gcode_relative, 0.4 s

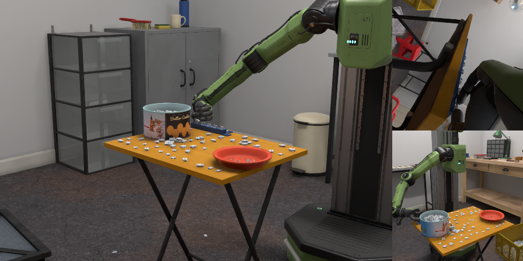R 337 -534 30, 100 -3 -5, 3 100 9, 3, tips 17 33 106, 19 58 108, 7 44 67, -10 41 59. Base. Camera 1781 613 444, -77 -60 -24, -62 79 1

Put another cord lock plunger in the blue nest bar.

G91 G1 X0.0 Y0.0 Z0.0 A0.0 B0.0 C0.0 S7.0
M100 (thumb) -0.2 -4.6 2.5
M100 (index) -0.9 6.4 2.3
